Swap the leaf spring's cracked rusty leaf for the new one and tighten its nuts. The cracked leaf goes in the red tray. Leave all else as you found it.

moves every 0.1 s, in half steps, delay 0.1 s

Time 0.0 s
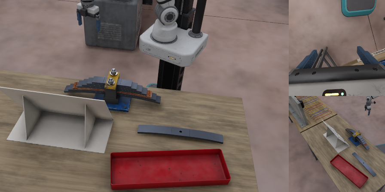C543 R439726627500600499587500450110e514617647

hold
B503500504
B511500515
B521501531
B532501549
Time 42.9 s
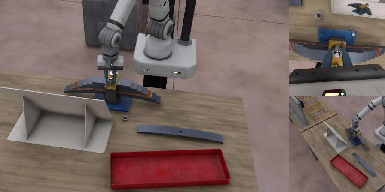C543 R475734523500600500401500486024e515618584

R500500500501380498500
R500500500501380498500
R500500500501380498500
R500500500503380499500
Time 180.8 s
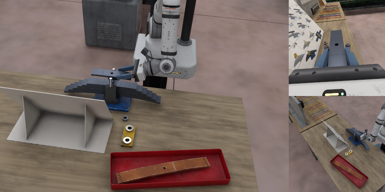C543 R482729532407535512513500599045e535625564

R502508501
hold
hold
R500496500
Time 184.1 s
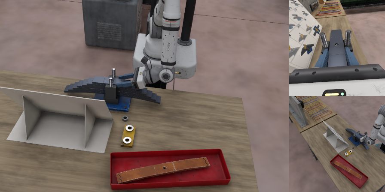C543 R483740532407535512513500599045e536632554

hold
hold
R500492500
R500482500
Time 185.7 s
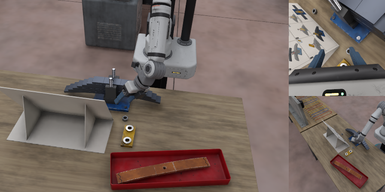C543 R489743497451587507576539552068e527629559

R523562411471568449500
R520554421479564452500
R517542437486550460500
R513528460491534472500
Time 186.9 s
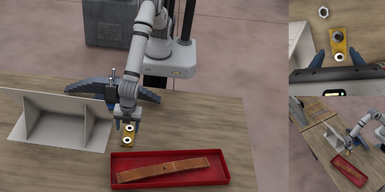C543 R495758473500600500599500487068e515643543

R508538497500498500500
R508544497
R505540498500498500500
R503526499500498500460
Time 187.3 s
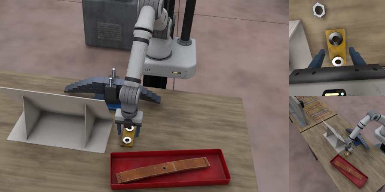C543 R497766472500600500599500487068e515647540

R500514500500500500460
R500508500500500500460
R500504500500500500460
R500500500500500500460
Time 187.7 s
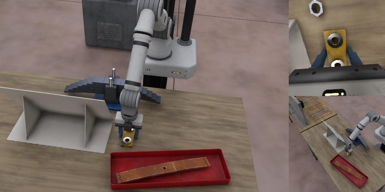C543 R497769472500600500599500488053e514649539

R499500502500500500460
R499500502500500500490
R499500502500500500490
R499500502500500500490
hold
hold
R500500500
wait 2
R500492500
R500482500
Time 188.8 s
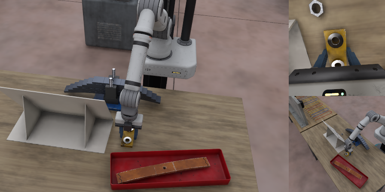C543 R497769472500600500599500488050e514649539

R499458502
R498434504
R496408513
R491396524
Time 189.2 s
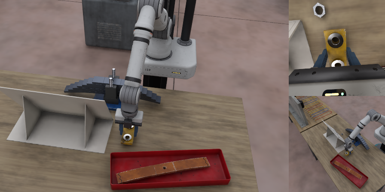C543 R497762473500600500599500488050e515645541

R484396543
R480406561
R474418578
R470426590
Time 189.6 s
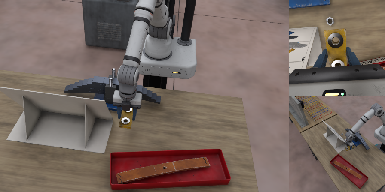C543 R495746479500600500599500488050e516634554

R468432595
R467436597
R467442602
R466450603
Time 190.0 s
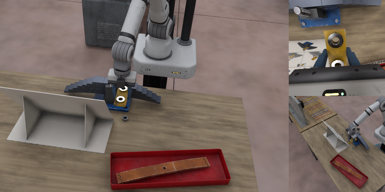C543 R488730499500600500599500488050e517623571

R464466607
R463480604
R468496595
R474504578
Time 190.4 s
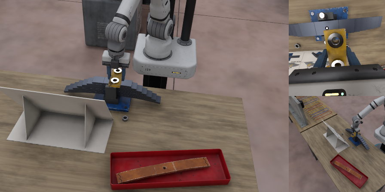C543 R482724517500600500599500488050e519617588

R483510554
R489508532
R496504513
hold
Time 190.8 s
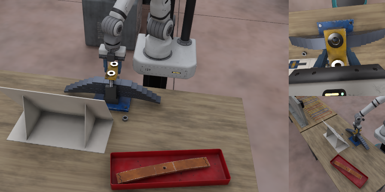C543 R477725531500600500599500488050e520615594

hold
hold
R499498502
R499500502
R500504500
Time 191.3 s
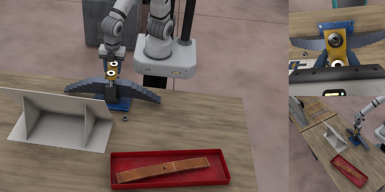C543 R477726532500600500599500488050e520615594

R498508499
R500512500
R500514500
R502516501
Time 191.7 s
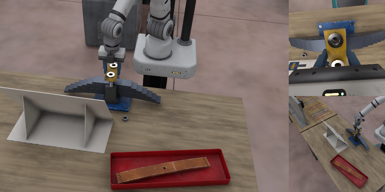C543 R476728532500600500599500488050e519615593

R500520500
R500524500
R500528500
R502528501
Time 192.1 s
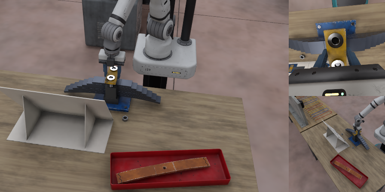C543 R476732532500600500599500488050e517616590

R501526503
R499516502
R500508500
hold
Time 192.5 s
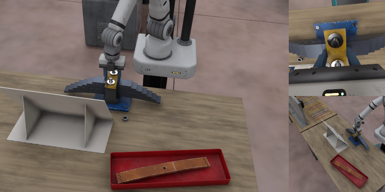C543 R476739532500600500599500488050e515617587

hold
hold
R499500502500500500513
hold
hold
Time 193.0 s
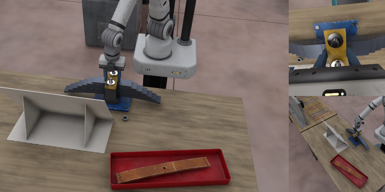C543 R476739532500600500599500488050e515618587

R500500500
R500498500
R500486500
R496470498500500500479
